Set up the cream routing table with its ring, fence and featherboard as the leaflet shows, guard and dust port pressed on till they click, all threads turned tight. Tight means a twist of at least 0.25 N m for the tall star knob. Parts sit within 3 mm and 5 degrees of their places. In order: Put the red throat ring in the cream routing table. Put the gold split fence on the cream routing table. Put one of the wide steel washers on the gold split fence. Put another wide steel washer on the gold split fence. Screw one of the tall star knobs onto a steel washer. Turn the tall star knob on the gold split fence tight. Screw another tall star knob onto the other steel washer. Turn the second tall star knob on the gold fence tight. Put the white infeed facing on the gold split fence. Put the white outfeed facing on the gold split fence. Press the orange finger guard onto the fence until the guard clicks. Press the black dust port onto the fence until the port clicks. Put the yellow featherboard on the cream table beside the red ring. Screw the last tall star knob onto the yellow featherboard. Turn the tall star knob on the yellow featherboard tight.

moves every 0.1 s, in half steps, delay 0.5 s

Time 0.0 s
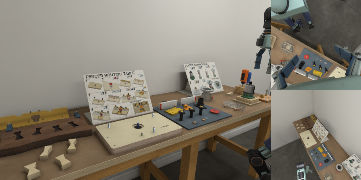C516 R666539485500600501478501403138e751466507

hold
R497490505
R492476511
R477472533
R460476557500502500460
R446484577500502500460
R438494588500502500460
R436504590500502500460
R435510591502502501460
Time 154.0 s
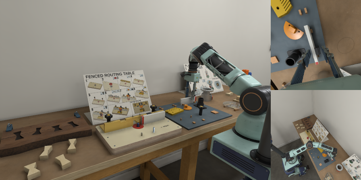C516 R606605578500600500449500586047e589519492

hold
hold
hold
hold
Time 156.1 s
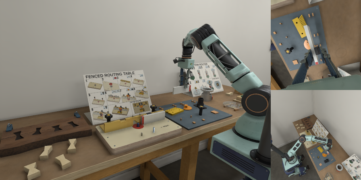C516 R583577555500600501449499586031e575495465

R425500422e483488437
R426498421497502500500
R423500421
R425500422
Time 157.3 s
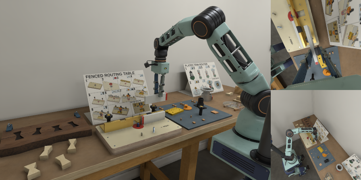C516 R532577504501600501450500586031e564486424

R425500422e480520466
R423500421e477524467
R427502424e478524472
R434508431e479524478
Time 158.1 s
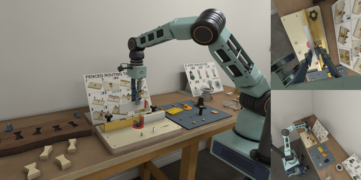C516 R498578470501600501450500586031e557493407

R498542499
R500524500
hold
hold
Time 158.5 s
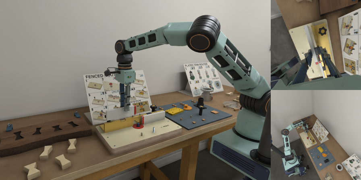C516 R488584460501600500450501586031e553498405

hold
R499502504
R497506510
R497514510
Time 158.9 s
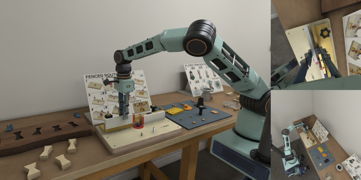C516 R487592460501600499450501586031e551500404

R500518507502500501500
R500520503
R500518500
R500518500
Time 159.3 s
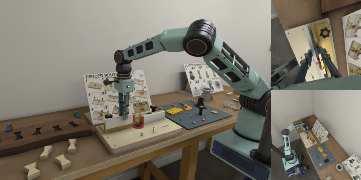C516 R487592460501600500450501586031e551500405

R500516500
R500512500
hold
hold
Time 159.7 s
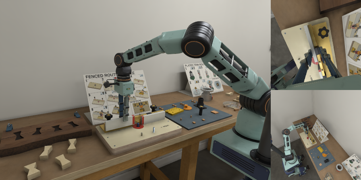C516 R487595462501600500450500586031e550501405

R500500500500500500513
hold
hold
hold
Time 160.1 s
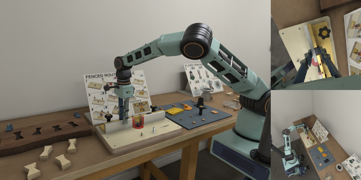C516 R487599462501600500450500586031e549502405

hold
hold
R500482500
R502462501
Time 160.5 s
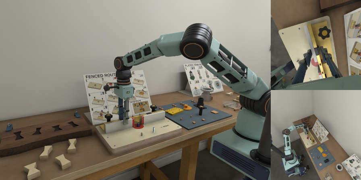C516 R487599462501600500450500586043e549503405

R510446510500498500500e516480502
R522442521500494500500e520476507
R544450538500490500500e527468514
R566468556498488499490e528464522
R578484570498486499500e528464530
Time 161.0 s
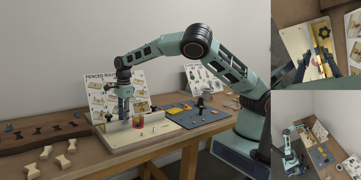C516 R487597462501600500450500586044e550502405

R580494574500484500500e527470531
R581498572501484498500
R581500572501484498500
R580500574500482500500
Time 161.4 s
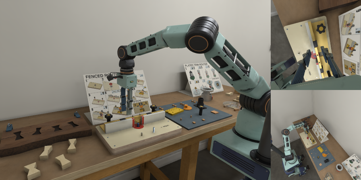C516 R492586466500600501446500584044e554496407

R581500572500482500500
R581500572501484498500
R581500572501484498500e514490539
R581500572501484498500e513494541
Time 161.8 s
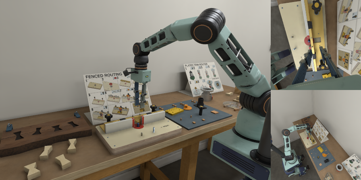C516 R510584481500600500437500577034e561489413

R581498572501484498500e516496543
R581498572501484498500e515498548
R583500573501484498500e516500550
R581500572500484500500e515502552
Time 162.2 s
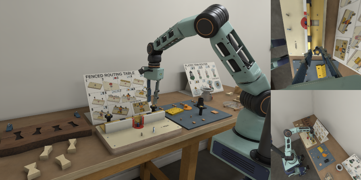C516 R528584496500600500427500568034e566485423

R580500571500484500500
R581500572503484500500
R581502572503484500500
R581504572501484498500
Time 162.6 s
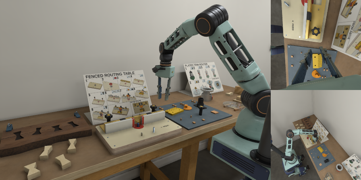C516 R549583514500600500418501557034e571484436

R581512572501484498500
R578526570500484500500e514528566
R573540564500486500500e511534567
R556560549503488500500e507534556
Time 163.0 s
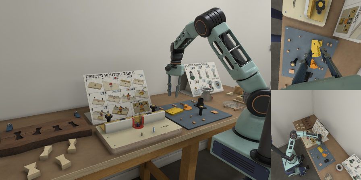C516 R564584527500600499412500548034e574484445

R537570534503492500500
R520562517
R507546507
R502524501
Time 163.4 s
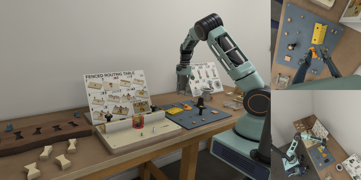C516 R582586542500600499407500537034e578489459

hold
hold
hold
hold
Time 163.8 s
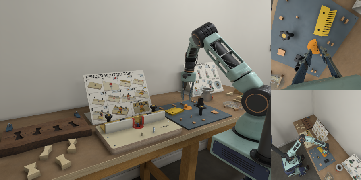C516 R591600550500600499405501531034e579496470

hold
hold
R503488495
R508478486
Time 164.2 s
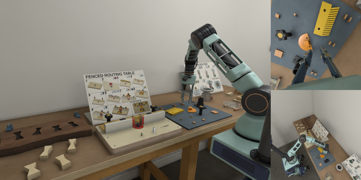C516 R592603550500600500405500531034e579497471

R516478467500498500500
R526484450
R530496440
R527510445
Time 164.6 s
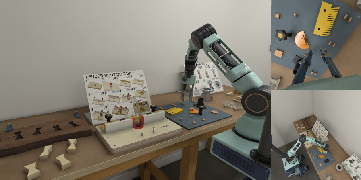C516 R592603550500600500405500531034e579497471

R517522466
R509524484
R503516495500500500500
R501506498
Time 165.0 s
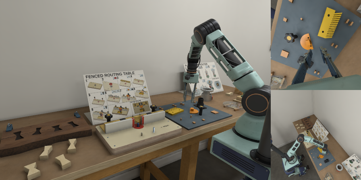C516 R595599543500600500405500530034e581491465

hold
hold
R499514502
R497528500498500499500
